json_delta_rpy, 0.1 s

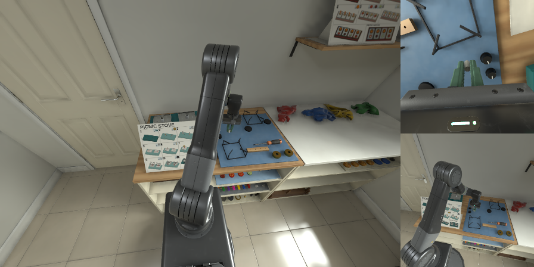R 532 -276 123, 0 -1 -100, 20 98 -1, 11. Base. Head -6 46. Camera -88 -10 758, 69 -7 -72, -11 -99 0

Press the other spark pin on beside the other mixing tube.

{"arm": {"position": {"x": 20.8, "y": 11.9, "z": 1.3}, "rotation": {"roll": 0.0, "pitch": 0.0, "yaw": 0.3}, "grip": 0.00}}
